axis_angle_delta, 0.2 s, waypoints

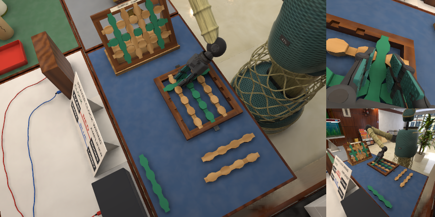R 688 -115 42, 77 -4 -63, -5 -100 0, 33. Camera 978 395 1036, -13 -39 -91, -88 47 -7

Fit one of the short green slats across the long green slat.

position: 0.0 0.0 0.0; rotation: -0.07 0.00 -1.00 0.2; gripper: 5.0
